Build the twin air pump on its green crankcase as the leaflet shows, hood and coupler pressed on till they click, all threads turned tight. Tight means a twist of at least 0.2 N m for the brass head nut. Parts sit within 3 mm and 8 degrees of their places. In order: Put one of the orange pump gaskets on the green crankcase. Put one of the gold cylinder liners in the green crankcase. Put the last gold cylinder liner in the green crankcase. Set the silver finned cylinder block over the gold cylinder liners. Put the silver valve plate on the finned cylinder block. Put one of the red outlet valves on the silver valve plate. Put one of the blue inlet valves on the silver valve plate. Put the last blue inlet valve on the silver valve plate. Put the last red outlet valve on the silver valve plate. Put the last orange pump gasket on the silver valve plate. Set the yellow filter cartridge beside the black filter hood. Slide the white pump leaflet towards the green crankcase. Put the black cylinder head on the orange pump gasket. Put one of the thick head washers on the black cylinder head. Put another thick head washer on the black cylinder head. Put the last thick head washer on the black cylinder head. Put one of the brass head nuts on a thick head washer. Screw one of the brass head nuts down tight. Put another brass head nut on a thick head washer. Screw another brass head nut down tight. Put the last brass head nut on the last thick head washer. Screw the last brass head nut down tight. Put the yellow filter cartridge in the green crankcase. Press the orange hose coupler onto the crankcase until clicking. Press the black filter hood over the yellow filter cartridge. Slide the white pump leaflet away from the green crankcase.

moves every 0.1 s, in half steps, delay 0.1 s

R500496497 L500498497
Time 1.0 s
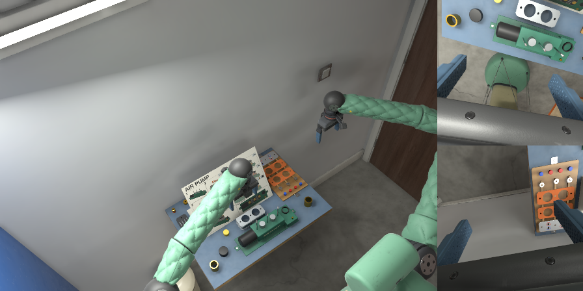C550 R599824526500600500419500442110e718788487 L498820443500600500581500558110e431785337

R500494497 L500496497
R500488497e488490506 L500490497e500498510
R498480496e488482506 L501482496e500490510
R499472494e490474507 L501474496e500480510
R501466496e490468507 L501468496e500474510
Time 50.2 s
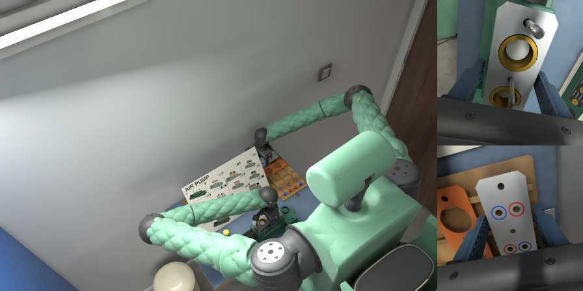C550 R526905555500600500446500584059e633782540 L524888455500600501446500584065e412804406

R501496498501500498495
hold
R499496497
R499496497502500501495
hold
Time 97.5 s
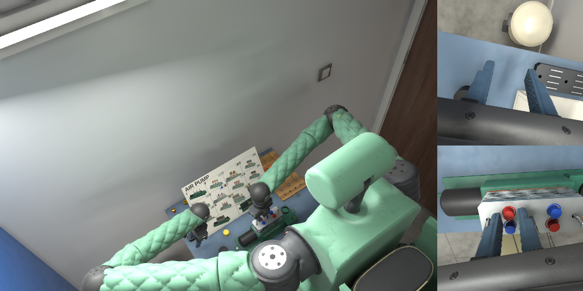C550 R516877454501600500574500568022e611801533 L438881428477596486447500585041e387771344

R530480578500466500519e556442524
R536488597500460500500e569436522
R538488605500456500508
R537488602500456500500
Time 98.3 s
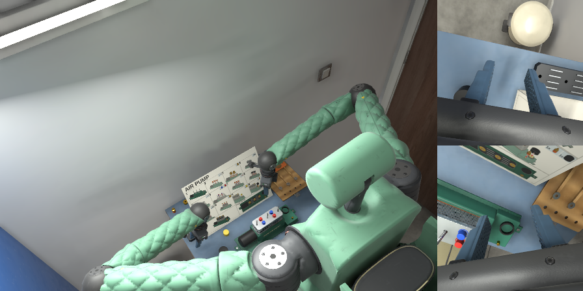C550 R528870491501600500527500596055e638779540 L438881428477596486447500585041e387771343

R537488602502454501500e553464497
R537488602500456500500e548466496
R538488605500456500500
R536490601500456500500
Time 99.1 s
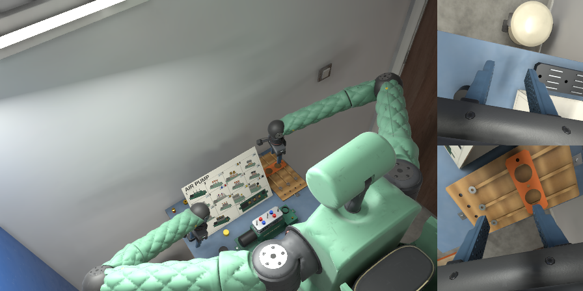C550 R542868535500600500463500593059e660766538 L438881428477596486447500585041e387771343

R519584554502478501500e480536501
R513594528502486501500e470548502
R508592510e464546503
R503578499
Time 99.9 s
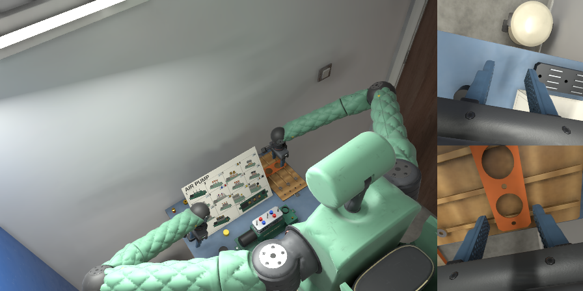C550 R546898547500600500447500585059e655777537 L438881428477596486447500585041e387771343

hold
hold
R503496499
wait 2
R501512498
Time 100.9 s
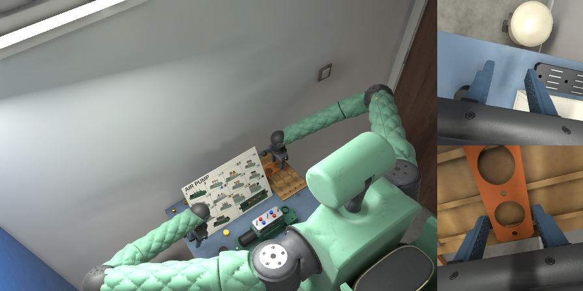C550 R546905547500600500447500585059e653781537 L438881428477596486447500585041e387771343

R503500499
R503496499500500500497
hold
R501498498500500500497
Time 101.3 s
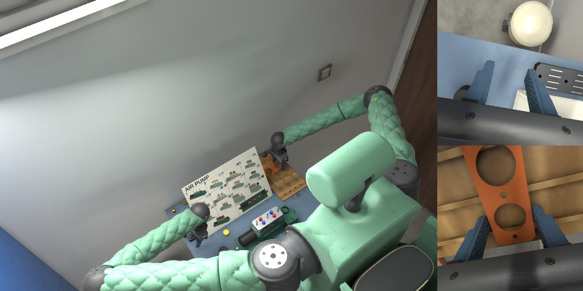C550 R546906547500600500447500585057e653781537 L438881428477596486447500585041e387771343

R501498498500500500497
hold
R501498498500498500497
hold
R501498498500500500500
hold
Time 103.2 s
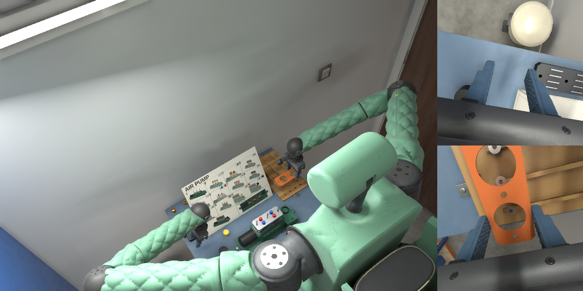C550 R562888519499600500446499584055e673773532 L438881428477596486447500585041e387771343

R450454409
R450454409e428506521
R450454406e422504522
R450454409e419508520
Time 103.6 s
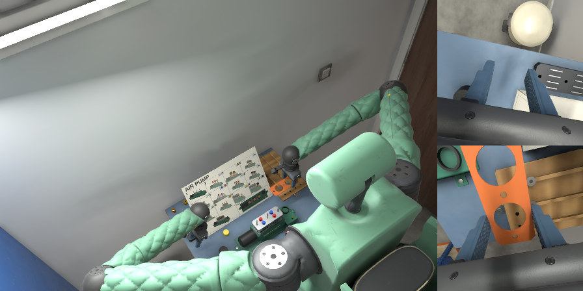C550 R553879500500600500446500584055e663774535 L438881428477596486447500585041e387771343

R450454409e415508520
R450454409e411510517
R449454410e403508515
R450458409e398510511
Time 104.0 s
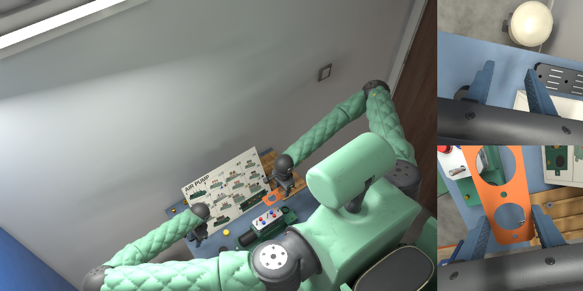C550 R542870481500600500447500585055e647776539 L438881428477596486447500585041e387771343

R454466414e400516505
R459480422e408520501
R474510449e437526496
R491536474e470530494
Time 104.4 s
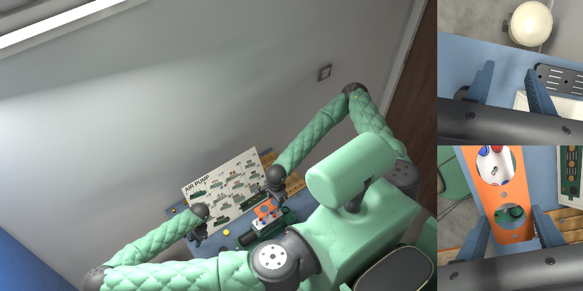C550 R532863463500600500446500584055e626779541 L438881428477596486447500585041e387771343

R501540491
R504528498
R503512499
hold
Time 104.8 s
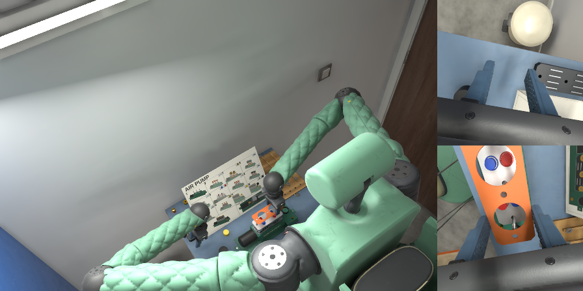C550 R530870460500600500446500584055e622784540 L438881428477596486447500585041e387771344

hold
R501498498
hold
R503504499
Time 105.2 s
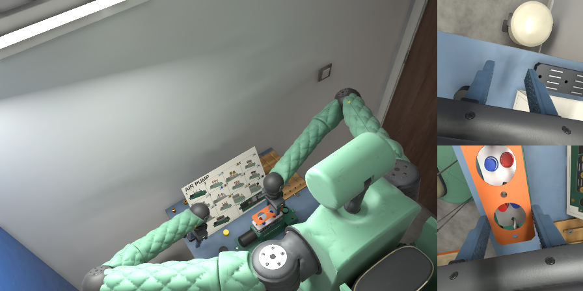C550 R530871459500600500446500584055e621784539 L438881428477596486447500585041e387771343

R503508499
R503510499
R503510499
hold
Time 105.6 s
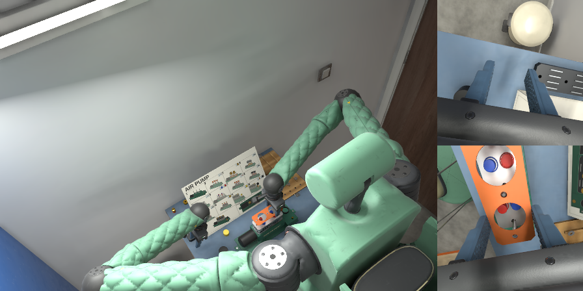C550 R530873459500600500446500584055e622786539 L438881428477596486447500585041e387771343

hold
hold
R503520499
R503540499
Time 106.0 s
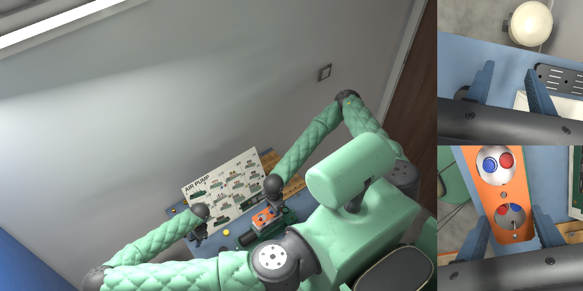C550 R530874459500600500446500584055e622787539 L438881428477596486447500585041e387771343

R504540498
R503526499500500500510
R503512499
hold
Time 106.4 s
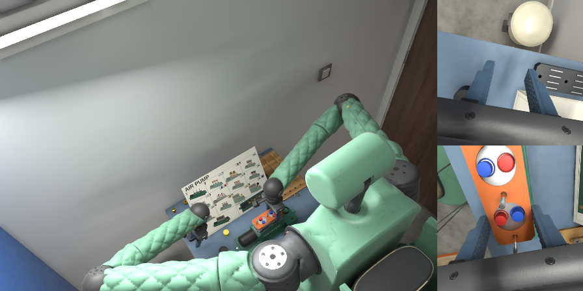C550 R530881459500600500446500584055e621791538 L438881428477596486447500585041e387771343

hold
hold
hold
R503486499 L523504513
R503472499e498480506 L545512526
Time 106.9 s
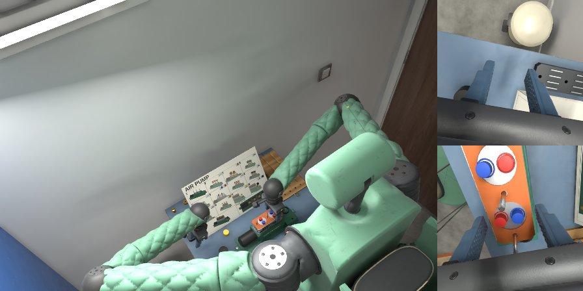C550 R530882459500600500446500584065e622791538 L438881428477596486447500585041e387771343

R505456503e503470509 L565520539
R509444511500500500497e511464509 L575524546
R523440530e537450513 L585526552
R538446554500500500497 L588526552
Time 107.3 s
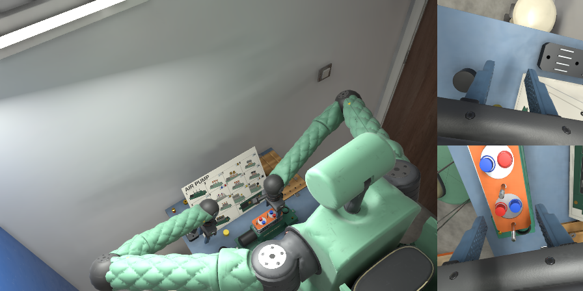C550 R531874460500600500447500585063e623786539 L449886436477596486447500585041e389777358

R551466575500500500497 L585526550
R561486589500500500497 L580526546
R563502593500500500497 L560528536e531532576
R561508592502500501497 L540528522e523526552
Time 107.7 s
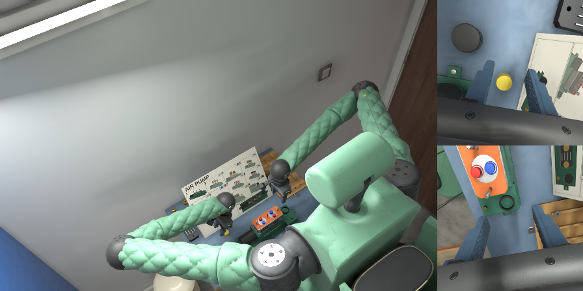C550 R542866478500600499446500584056e648774539 L468893448476596485447500585041e396788381

R559516591502500501497e592474482 L519526511
R558524590500500500497 L506520499
R556530588501500498497 L498510496
R556536586501502498497
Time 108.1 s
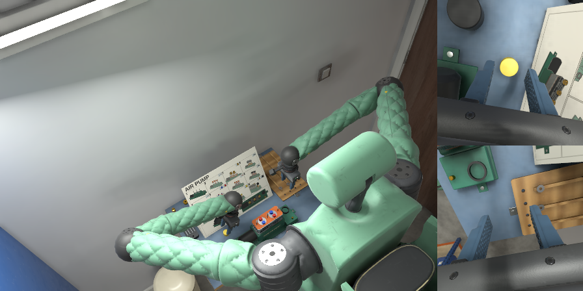C550 R554871497499600500446500584050e667770535 L472898450476596485447500585041e398791384

R554544585500502500497e552500480
R553548582500500500497e540498484
R551546578503500499497
R544542571503500499497
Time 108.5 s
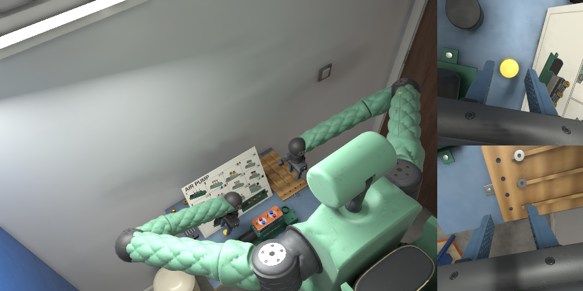C550 R564879514500600499447501585045e677770531 L472898450477596486447500585041e398791384

R533540551500500500497 L499498497
R523538534500500500497
R510528514502500501497
R503518502503500499497
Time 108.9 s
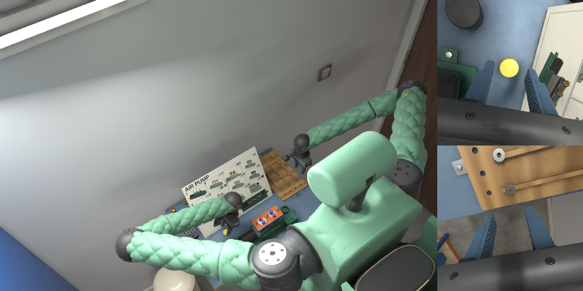C550 R572890526500600500447500585038e682772528 L472898450477596486447500585041e398791384

R499508497501500498497
R499502497500500500497
R499498497500500500497
R501496496500500500497
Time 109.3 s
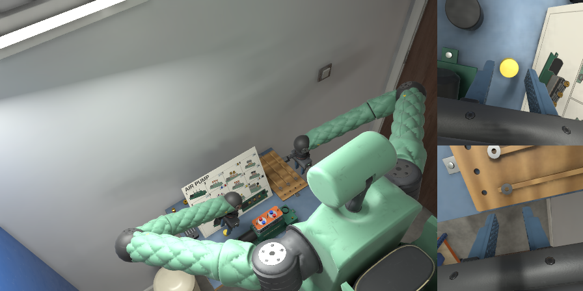C550 R572892527500600500447500585033e681773529 L472898450477596486447500585041e398791384

R499496497500500500497
R499496497500500500497
L498498496
L496498495
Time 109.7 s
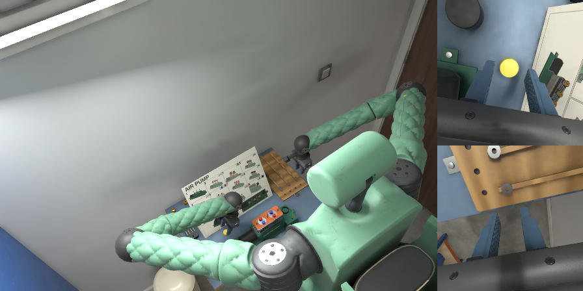C550 R572892527500600500447500585027e682773529 L472898450477596486447500585041e398791384

hold
hold
hold
L500514500
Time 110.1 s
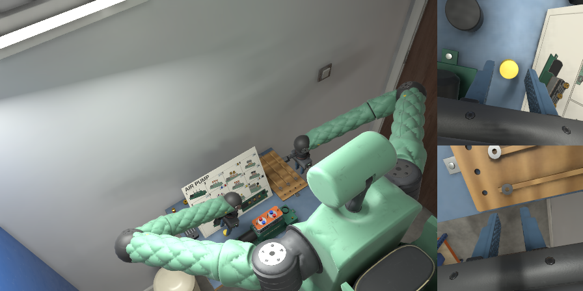C550 R572892526500600500447500585027e681773529 L472898450477596486447500585041e398791384

L500526500
L501528498
L501520496
L499516497
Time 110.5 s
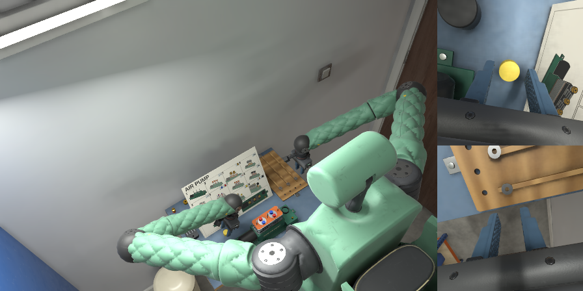C550 R572892527500600500447500585027e681773529 L472903450477596485447500585041e399793385

L499512497
L499506497
L499502497
hold
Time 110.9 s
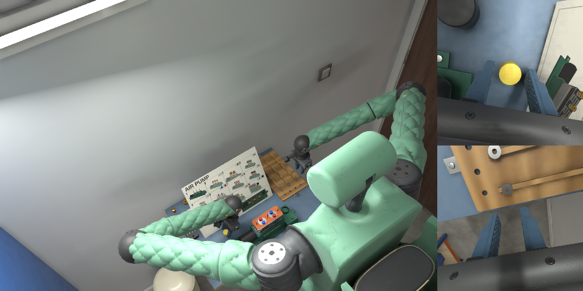C550 R572892526500600500447500585027e681773529 L472905450476596486447500585041e399795385

L501498498500500500497
L501498498500500500496
hold
L499498497500500500497
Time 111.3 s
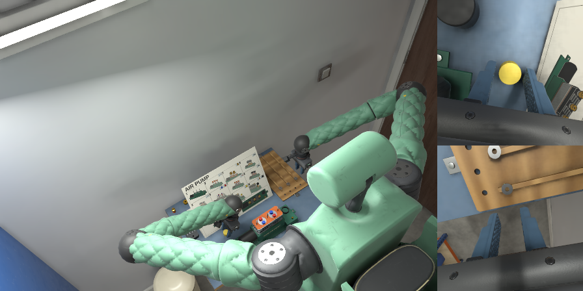C550 R572892526500600500447500585027e681773529 L472906450476596485447500585037e399795385

hold
L499496497500500500497
hold
L499498497500500500497
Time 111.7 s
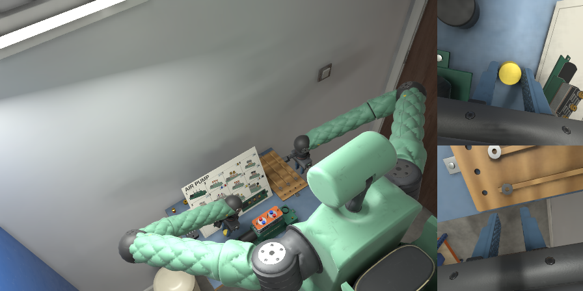C550 R572892526500600500447500585027e681773529 L472905450476596485447500585032e399795385

hold
L499498497500500500497
hold
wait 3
L499484497
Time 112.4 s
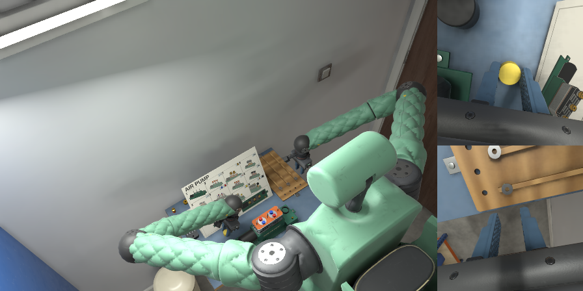C550 R572892526500600500447500585027e681773529 L472905450476596485447500585028e399795385

L501468496
L504458483
L508456467
L515456442
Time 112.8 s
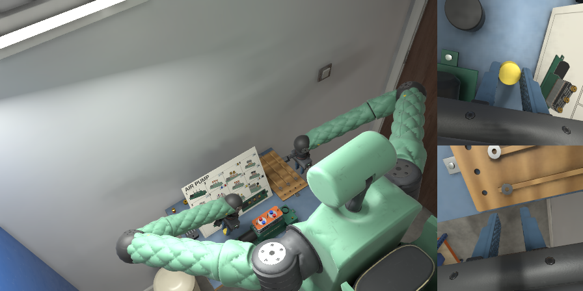C550 R572892527500600500447500585027e681773529 L472899448476596485447500585028e398793384

L521458422e483482467
L525476406
L528494401
L529518404
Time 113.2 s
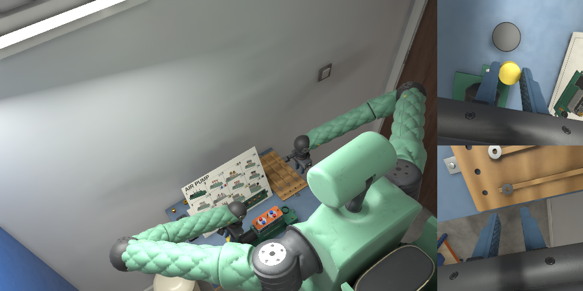C550 R572892526500600500447500585027e682773529 L477893432476596485447500585028e395790376

L525534416
L517540439e504524483
L511540459
L505534479
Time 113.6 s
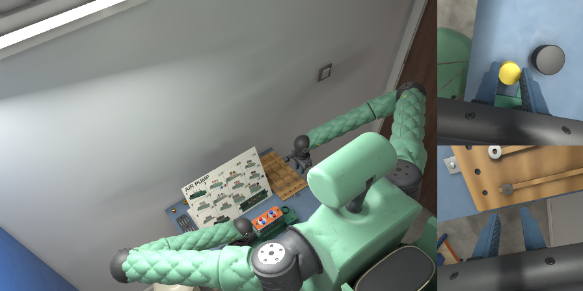C550 R572891526500600500447500585027e682773529 L482900416476596485447500585028e395795368

L501524491
L499510497
L501502498
hold
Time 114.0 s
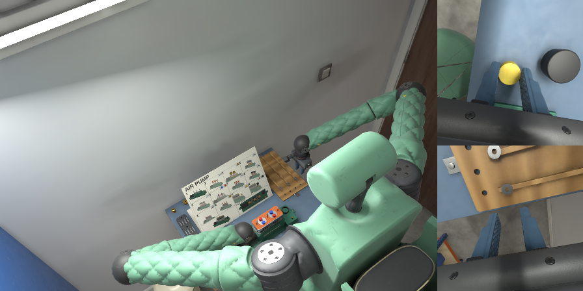C550 R572892526500600500447500585027e681773529 L482904415476596485447500585028e396798368

hold
L499504497
L499508497500500500509
hold
hold
